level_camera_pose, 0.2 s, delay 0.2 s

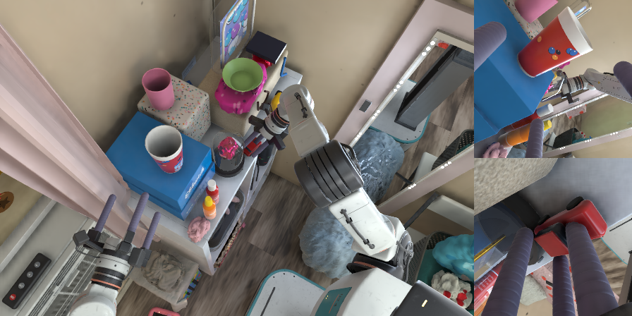R 87 1065 494, -49 84 -22, 45 46 76, 38. L -203 799 220, 24 11 97, 42 -91 0, 116. Camera 1094, 3 92 39, 100 -4 0
R522766374451584478545546576038 L449700305524511597542409500116

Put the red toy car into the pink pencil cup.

R528755376450584478545547576000
